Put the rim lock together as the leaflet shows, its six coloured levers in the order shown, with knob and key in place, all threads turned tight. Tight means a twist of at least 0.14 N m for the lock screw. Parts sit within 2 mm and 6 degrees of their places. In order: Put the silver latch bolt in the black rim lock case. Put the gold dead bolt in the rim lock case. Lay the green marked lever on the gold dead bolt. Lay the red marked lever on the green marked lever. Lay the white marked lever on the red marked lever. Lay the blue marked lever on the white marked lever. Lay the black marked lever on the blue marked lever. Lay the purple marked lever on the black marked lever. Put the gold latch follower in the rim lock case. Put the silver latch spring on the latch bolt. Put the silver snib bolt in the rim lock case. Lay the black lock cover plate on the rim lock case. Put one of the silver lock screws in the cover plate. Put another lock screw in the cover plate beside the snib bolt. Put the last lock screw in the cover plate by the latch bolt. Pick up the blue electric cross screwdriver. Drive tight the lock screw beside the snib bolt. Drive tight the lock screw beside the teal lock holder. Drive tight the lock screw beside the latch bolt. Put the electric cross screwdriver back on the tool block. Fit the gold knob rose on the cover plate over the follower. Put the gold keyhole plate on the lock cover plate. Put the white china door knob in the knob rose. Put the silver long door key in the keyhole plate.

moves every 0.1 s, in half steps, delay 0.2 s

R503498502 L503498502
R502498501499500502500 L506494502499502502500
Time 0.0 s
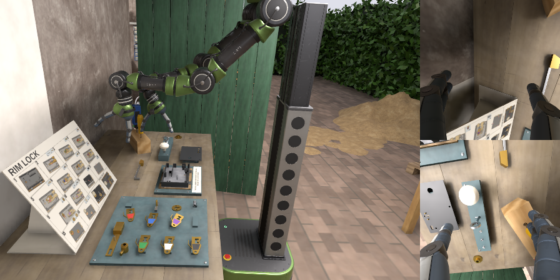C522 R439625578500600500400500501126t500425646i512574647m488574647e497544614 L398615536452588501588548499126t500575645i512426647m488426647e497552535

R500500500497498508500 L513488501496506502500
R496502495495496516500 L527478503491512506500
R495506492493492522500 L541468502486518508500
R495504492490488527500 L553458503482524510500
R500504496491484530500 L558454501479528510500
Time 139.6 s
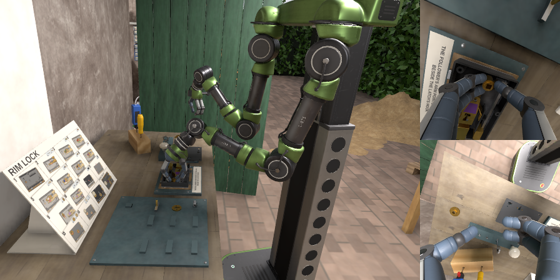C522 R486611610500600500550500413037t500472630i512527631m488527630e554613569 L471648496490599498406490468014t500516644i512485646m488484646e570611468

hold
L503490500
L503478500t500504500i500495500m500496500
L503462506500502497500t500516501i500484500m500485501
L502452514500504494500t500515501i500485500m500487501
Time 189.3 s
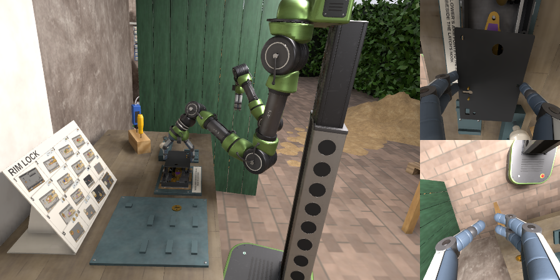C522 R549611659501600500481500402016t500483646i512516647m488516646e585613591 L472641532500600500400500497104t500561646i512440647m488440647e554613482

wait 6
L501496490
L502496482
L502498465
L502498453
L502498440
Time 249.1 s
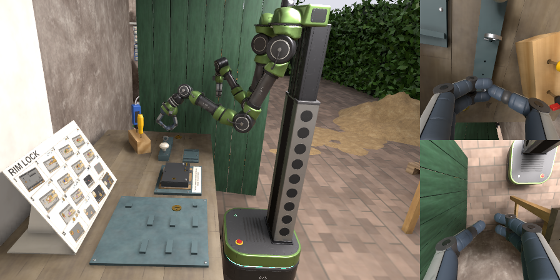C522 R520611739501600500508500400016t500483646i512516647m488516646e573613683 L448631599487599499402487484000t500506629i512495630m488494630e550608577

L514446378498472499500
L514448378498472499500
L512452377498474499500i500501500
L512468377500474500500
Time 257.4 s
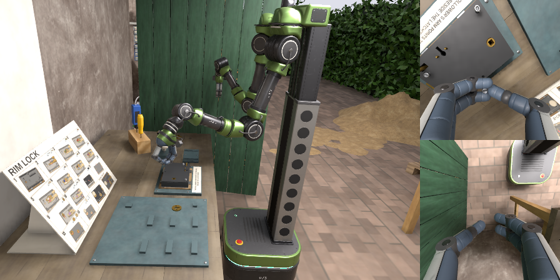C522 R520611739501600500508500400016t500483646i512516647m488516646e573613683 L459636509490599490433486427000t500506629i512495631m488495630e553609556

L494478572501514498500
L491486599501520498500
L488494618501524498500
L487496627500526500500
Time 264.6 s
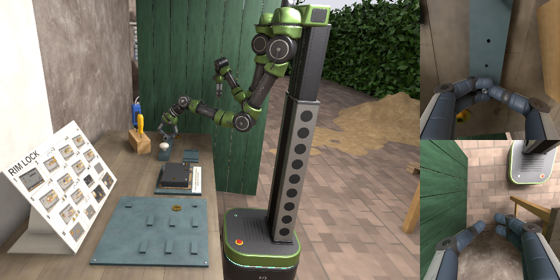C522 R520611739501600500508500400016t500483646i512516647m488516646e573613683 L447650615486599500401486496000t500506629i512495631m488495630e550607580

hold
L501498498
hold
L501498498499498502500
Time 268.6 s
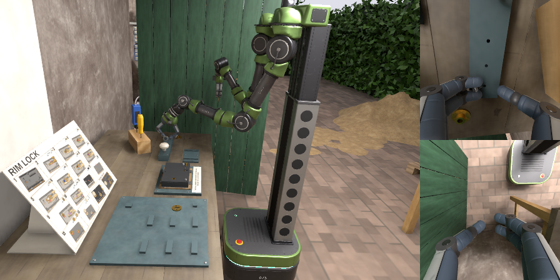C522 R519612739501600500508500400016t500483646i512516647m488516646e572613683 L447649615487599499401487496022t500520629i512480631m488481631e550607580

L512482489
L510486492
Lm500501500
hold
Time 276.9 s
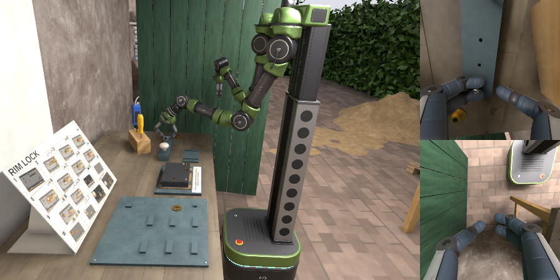C522 R520611739501600500508500400016t500483646i512516647m488516646e573613683 L444650615486599499401486496018t500518630i512483630m488483631e548606581

L503500502
hold
L503500499
hold
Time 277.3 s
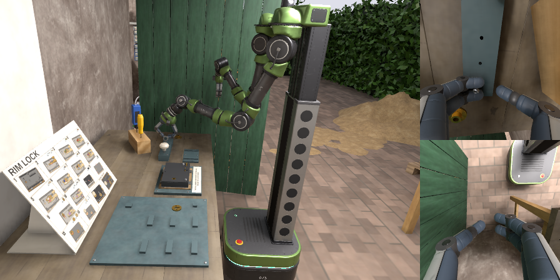C522 R520611739501600500508500400016t500483646i512516647m488516646e573613683 L444650615486599499401486496018t500518630i512483630m488483631e548606581

L503502499
hold
L501502498
L501502498
hold
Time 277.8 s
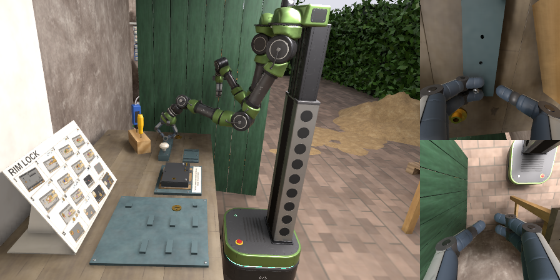C522 R520611739501600500508500400016t500483646i512516647m488516646e573613683 L444650616486599499401486496018t500518630i512483630m488483631e548606581

hold
hold
hold
hold
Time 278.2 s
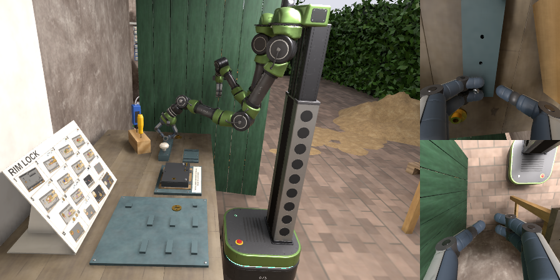C522 R520611739501600500508500400016t500483646i512516647m488516646e573613683 L444651616487599499401487496018t500518630i512483630m488483631e548606581

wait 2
L501500498501498503500
L502502497
hold
L502502497500500500500
L499502497i500500501
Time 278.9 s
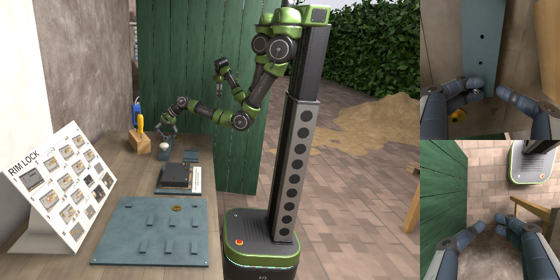C522 R520611739501600500508500400016t500483646i512516647m488516646e573613683 L444651616486599500401486496018t500518630i512483630m488483630e549606581

hold
hold
L500502496
hold
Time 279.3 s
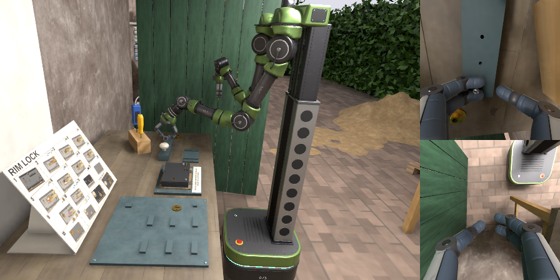C522 R520611739501600500508500400016t500483646i512516647m488516646e573613683 L444651616486599500401486496018t500518630i512483630m488483630e548606581

hold
Li500500501
hold
hold
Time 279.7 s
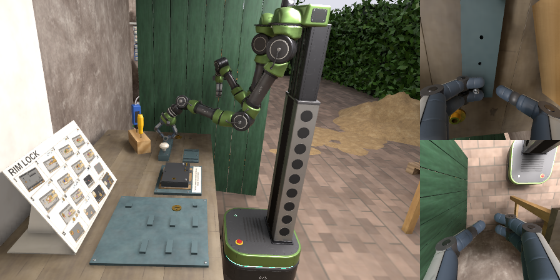C522 R520611739501600500508500400016t500483646i512516647m488516646e572613683 L444651615486599500401486496018t500518630i512483630m488483630e548606581

hold
Lm500499501
hold
Li500500502
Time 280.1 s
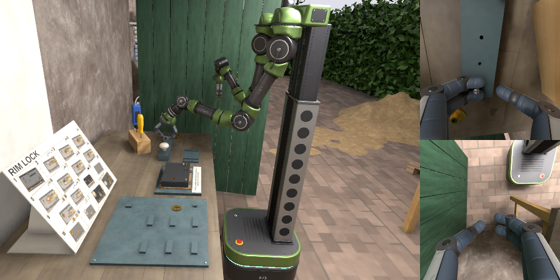C522 R520611739501600500508500400016t500483646i512516647m488516646e572613683 L444651615486599500401486496018t500518630i512483630m488483630e548606581

hold
L501504498
Li500499501m500499501
L499504497500502500500
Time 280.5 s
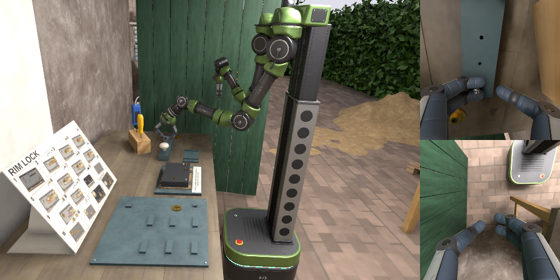C522 R520611739501600500508500400016t500483646i512516647m488516646e572613683 L444651615486599500401486495017t500518630i512484631m488483631e548606581

hold
L498504496
hold
hold
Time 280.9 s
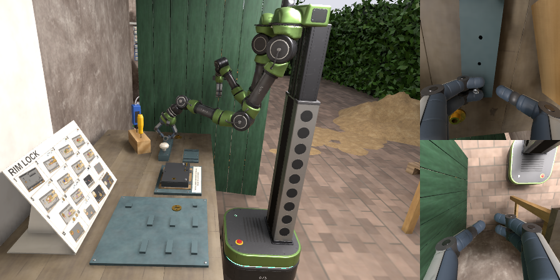C522 R520611739501600500508500400016t500483646i512516647m488516646e572613683 L444651615486599500401486496018t500518630i512483631m488483631e548606581

hold
Lm500500501
hold
Li500499501
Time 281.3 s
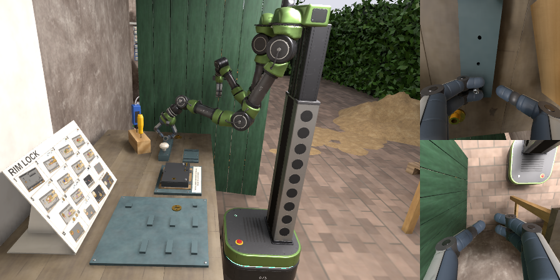C522 R520611739501600500508500400016t500483646i512516647m488516646e572613683 L444651615486599500401486496018t500518630i512483631m488483631e548606581

hold
hold
hold
L502500497
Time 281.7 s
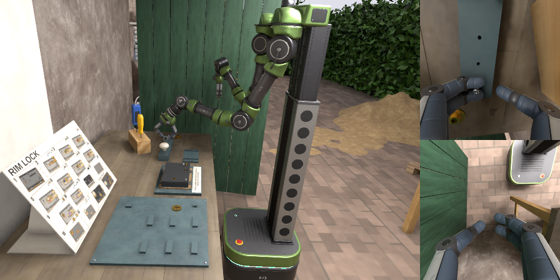C522 R520611739501600500508500400016t500483646i512516647m488516646e572613683 L444651615486599500401486496018t500518630i512483631m488483631e548606581

L502494497
L501490498t500504500i500495501m500496501
L504484500t500511500i500487500m500487500
L508482505i500489499m500489499
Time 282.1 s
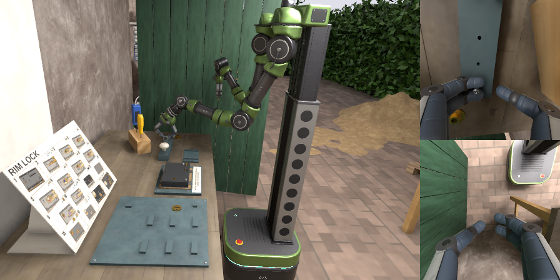C522 R520612739501600500508500400016t500483646i512516647m488516646e572613683 L444650615486599500401486496019t500519630i512482632m488482631e548606581

L515486510i500493499m500493499
L521490516
L525494521
L529496526
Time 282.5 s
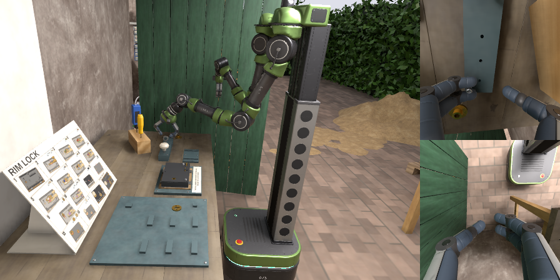C522 R520611739501600500508500400016t500483646i512516647m488516646e572613683 L445648617486599500401486496040t500529630i512472631m488472631e549606581

L530496527
L532498525
L530498524
L528498523t500504500i500497500m500496500
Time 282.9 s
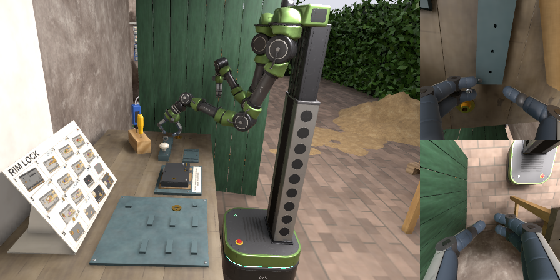C522 R520611739501600500508500400016t500483646i512516647m488516646e572613683 L450647621486599500401486496040t500529630i512472631m488472631e551607582

L526500519t500512511i500488511m500488511
L522502514t500519516i500485515m500484515
L516504508t500516513i500482513m500481513
L514506504t500512507
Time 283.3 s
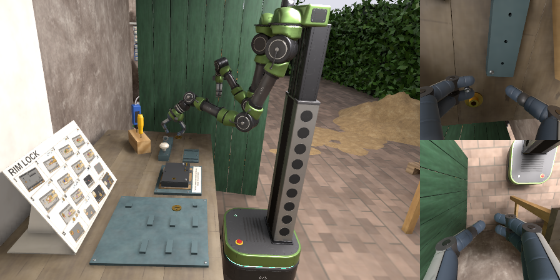C522 R520611739501600500508500400016t500483646i512516647m488516646e572613683 L454648625486599499401486496061t500540639i512461640m488461640e554608582

L512508500500498500500i500494502m500494502
L510508499
L510508499t500501500
L510508499
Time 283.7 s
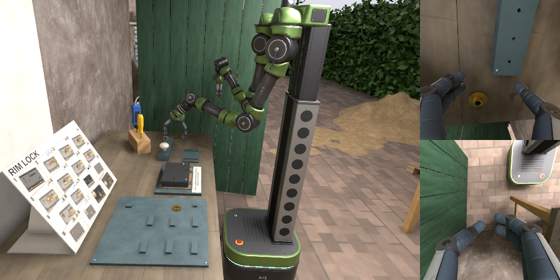C522 R520611739501600500508500400016t500483646i512516647m488516646e572613683 L456649626486599499401486496085t500552646i512450646m488450646e555608582

L510508499
L510508499
L510508499
L510508499
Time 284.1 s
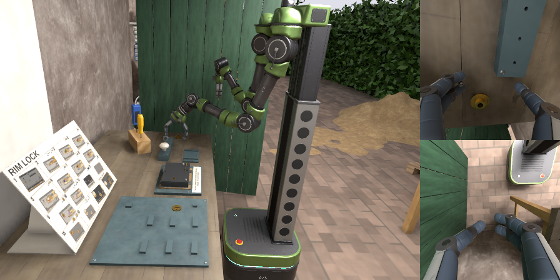C522 R520611739501600500508500400016t500483646i512516647m488516646e572613683 L458651626486599499401486496085t500552646i512450646m488450646e556609582

L508508498
L508508498
L510508499
L510508499
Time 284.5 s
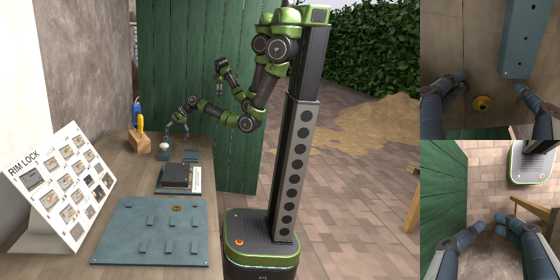C522 R520611739501600500508500400016t500483646i512516647m488516646e572613683 L459652626486599499401486495085t500552646i512450646m488450646e557609581

L510508499
L508506498
L508506498
L508508498
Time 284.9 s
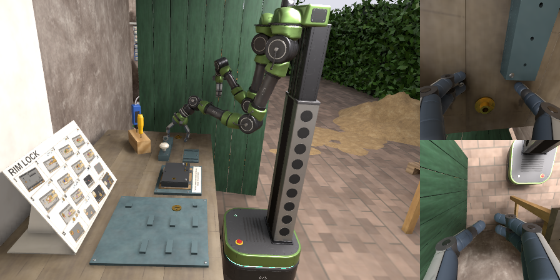C522 R520611739501600500508500400016t500483646i512516647m488516646e572613683 L460653626486599499401486496084t500552646i512451646m488451646e558609581

Li500498501m500498501
Li500497501m500497501
Li500495501m500496501
Lm500495501
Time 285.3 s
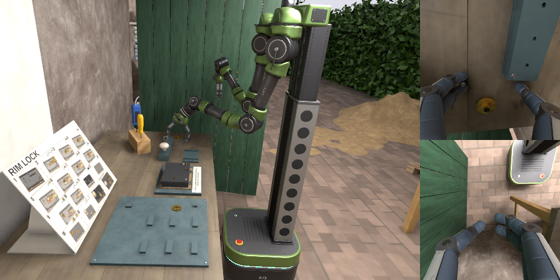C522 R520611739501600500508500400016t500483646i512516647m488516646e572613683 L461653626486599499401486496082t500552646i512453647m488453646e558609581

Li500494500m500494500
Li500494500
Li500493500m500493500
hold
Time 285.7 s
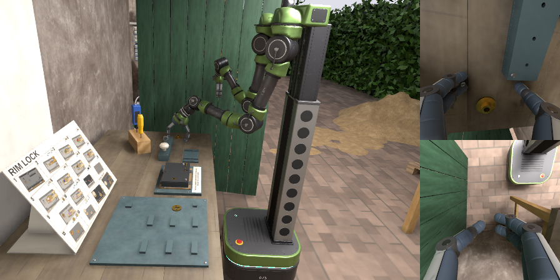C522 R520611739501600500508500400016t500483646i512516647m488516646e572613683 L460653626486599499401486496083t500552646i512452647m488452647e558609581

Li500492500m500493500
Lm500493500
Lm500493500
Li500492499m500493499
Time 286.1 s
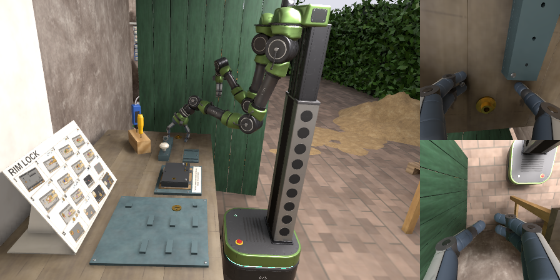C522 R520611739501600500508500400016t500483646i512516647m488516646e572613683 L460653626486599499401486496084t500552646i512451647m488451647e558609581

L504506498m500493499
L504504498
L504502498t500502500i500492500m500492500
L501500498i500493500m500493500
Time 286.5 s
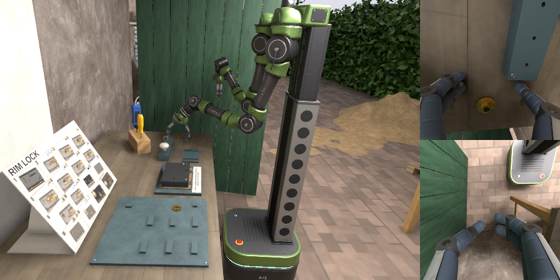C522 R520611739501600500508500400016t500483646i512516647m488516646e572613683 L460653626487599499401487496087t500552646i512448646m488447646e558609581

L499498497t500504500i500491500m500492500
L497498498i500493499
L495498497t500505500i500493499m500494499
L494498498i500496499
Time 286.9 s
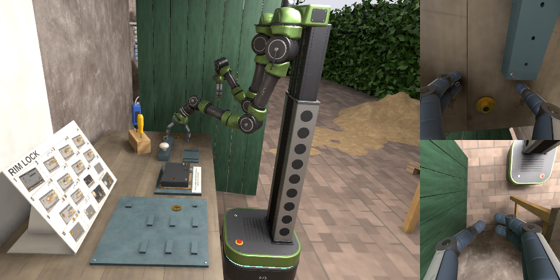C522 R520611739501600500508500400016t500483646i512516647m488516646e572613683 L460653626486599499401486496098t500555646i512440646m488440646e558609581

L494496498t500505500i500501500m500495499
L494494498t500503500i500504501m500501501
L495494497t500504500i500502501m500501501
L495494497m500503501
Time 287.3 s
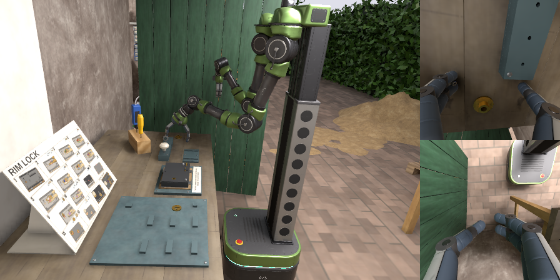C522 R520611739501600500508500400016t500483646i512516647m488516646e572613683 L459653626486599499401486496106t500560646i512438646m488436646e557609581

L494496498t500504499i500497500m500499500
L494496498t500503500
L494496498
hold
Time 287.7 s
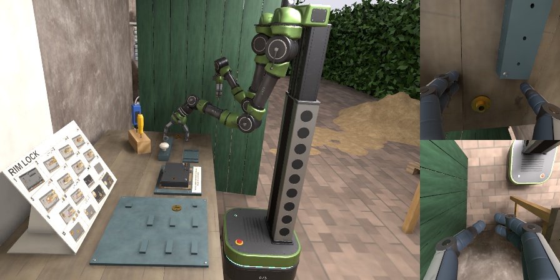C522 R520611739501600500508500400016t500483646i512516647m488516646e572613683 L457652626486599499401486496110t500564645i512437647m488437646e556609582

hold
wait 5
L503494499
L504490498t500497500i500505500m500505500
L508484498501500498500t500489500i500512500m500513500
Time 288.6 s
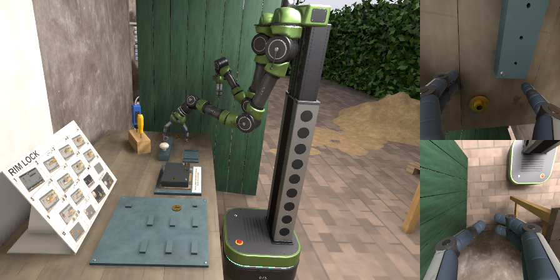C522 R520611739501600500508500400016t500483646i512516647m488516646e572613683 L457652626486599499401486496111t500565646i512436646m488436646e556609582

L515484498500500496500t500489500i500512500
L525488497500500493500t500489499i500512500m500513500
L534492498499500490500t500489500i500512498m500513497
L542498498500500488500t500489496i500512494m500513493
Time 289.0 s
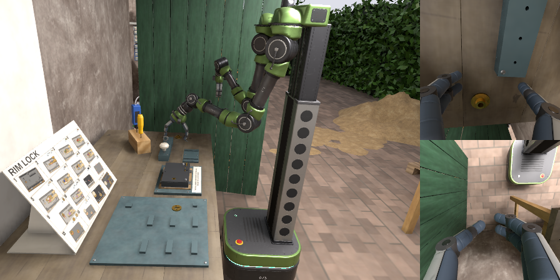C522 R520611739501600500508500400016t500483646i512516647m488516646e572613683 L458650626487599499401487495091t500555646i512447646m488447646e556609582

L546500499500500488500t500488492i500508496m500506497
L546502499501500487500t500494495i500505494m500504495
L544502497501500487500t500498500i500501499m500501499
L534500498t500499502i500502499m500503498
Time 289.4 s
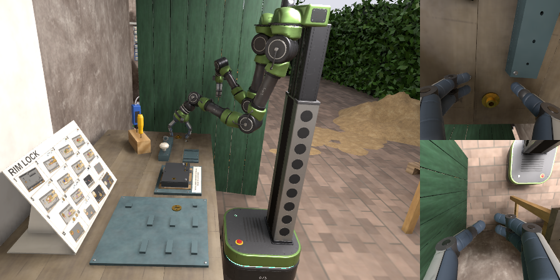C522 R520611739501600500508500400016t500483646i512516647m488516646e572613683 L465649626494600499400494495064t500541641i512460642m488460642e559610581

L525500497500500493500t500499499i500501500m500500501
L515500498t500497498m500501500
hold
hold
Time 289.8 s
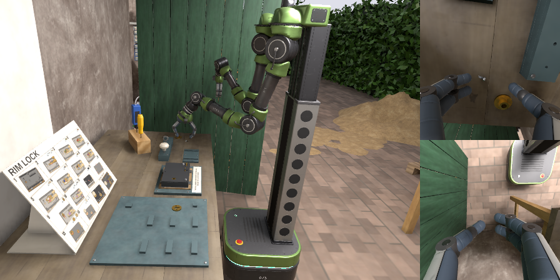C522 R520611739501600500508500400016t500483646i512516647m488516646e572613683 L471650626499600500400499496061t500540641i512462640m488462640e560610580

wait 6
R501494498 L501496498
R501484498e500486500 L501484498e500486500
R501468498e500470500 L501468498e500470500
R504452498e500454500 L501452498e500454500
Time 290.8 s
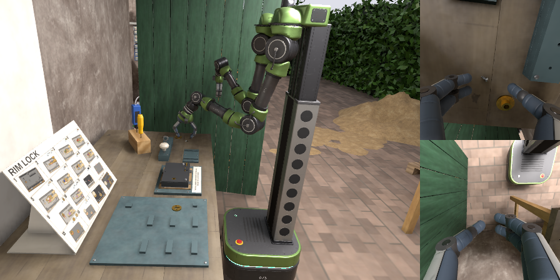C522 R520611739501600500508500400016t500483646i512516647m488516646e572612683 L471649626500600500400500496059t500538639i512462640m488463640e560610580

R504438498e495448504 L504440498e497448501
R504436498e494446506 L504436498e497446501
R501438498e492446505 L503438499e497446501
R501444498e496448502 L501444498e497446501
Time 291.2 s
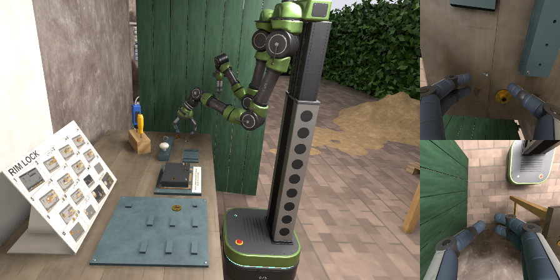C522 R520603739501600500508500400016t500483646i512516647m488516646e572604684 L471641626500600500400500495059t500538639i512462640m488463640e560601580

R501446498e500448500 L501448498e499448502
R501446498e500448500 L501448498e500448500
R504446498e500448500 L501448498e500448500
R504448498e500448500 L504446498e500448500
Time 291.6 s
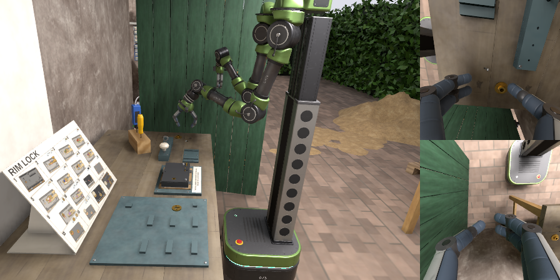C522 R520593739501600500508500400016t500483646i512516647m488516646e571595684 L471631626500600500400500496059t500538639i512462640m488463640e560592580

R504450498e501448498 L504448498e500448500
R501456498e505448496 L501454498e500448500
R501466498e509454494 L501468498e501454498
L501482498
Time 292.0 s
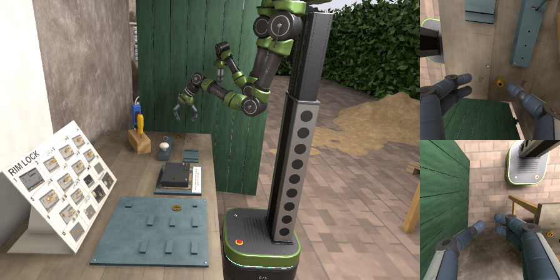C522 R520584739501600500508500400016t500483646i512516647m488516646e572586684 L471623626500600500400500496059t500538639i512462640m488463640e560583580

hold
hold
hold
L501500498500496500500t500499495i500502495m500502495
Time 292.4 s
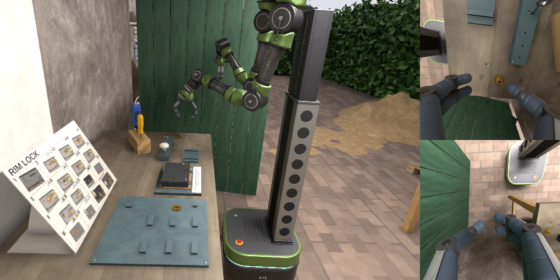C522 R520582739501600500508500400016t500483646i512516647m488516646e573582683 L471620626500600500400500496059t500538639i512462640m488463640e560580580

L503506499500488500500t500491490i500510490m500510490
L503514499502476501500t500490491i500511491m500510491
L504520498502466501500t500490494i500510495m500510495
L504524498502458501500t500492498i500509499m500509499
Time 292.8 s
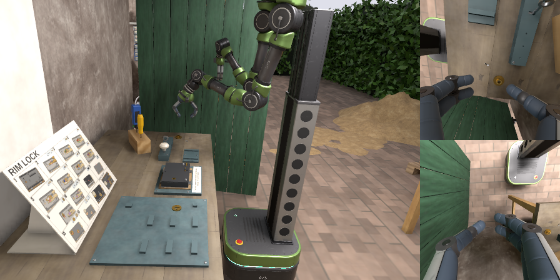C522 R520581740501600500508500400016t500483646i512516647m488516646e573582683 L471621626500600500401500489043t500531632i512470632m488471632e560580580

L503526499500454500500t500488500i500511500m500511500
L501526498500452500500t500493497i500505498m500505498
L500526500500452500500t500498500i500503500m500503500
L501528498502452501500t500497499i500502499m500503499
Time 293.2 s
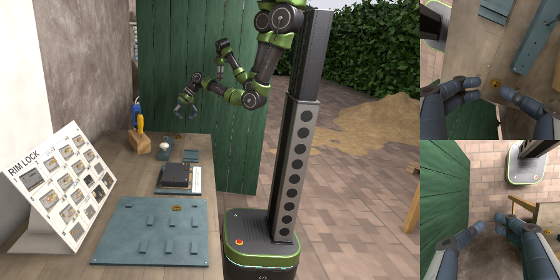C522 R520581739501600500508500400016t500483646i512516647m488516646e573582683 L471625626500600500407500464022t500520629i512481631m488481631e558579582

L503528499502452501500t500490495i500508497m500508497
L503528499502452501500t500498500i500501500m500501500
L503528499500452500500t500493497i500506498m500506498
L504528498501452498500t500503503i500499502m500498502
